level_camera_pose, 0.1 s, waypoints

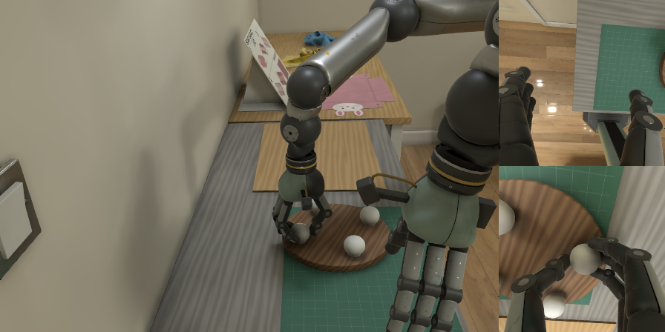R 71 571 813, -1 100 0, -100 -1 -10, 34, tips 0 -22 143, 23 16 144, 0 29 147, -23 16 144. L 161 396 442, -26 97 4, 11 -1 99, 126, tips 0 76 145, 23 -74 147, 0 -74 147, -23 -74 147. Base. Camera 617, -3 45 89, 100 7 0
R518643453499600500400499490034t500500500i500500500m500500500r500500500 L540599361474597504511499599126t500500500i500500500m500500500r500500500 B500500500

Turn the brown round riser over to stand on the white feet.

R517644453499600499401499490020t500523490i500492497m500476493r500493497 L540599361475597504511499599126
